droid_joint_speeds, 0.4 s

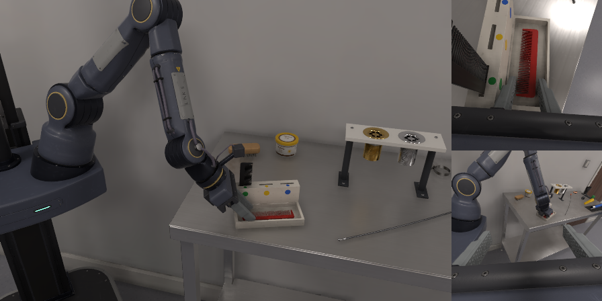R joints 22 17 20 95 45 88 52, 402 -98 333, -20 94 -29, 91 28 30, 110. L joints 30 32 8 110 -103 43 124, 459 485 24, 27 57 -77, 90 -43 0, 33. Torso joints 512. Camera 1117 50 648, -75 43 -50, 50 87 0

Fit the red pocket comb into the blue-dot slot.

[0.00, 0.00, 0.00, 0.00, 0.00, 0.00, 0.00, 0.00, 0.00, 0.01, 0.00, 0.00, -0.02, 0.00, 0.02, 0.74, 0.000]
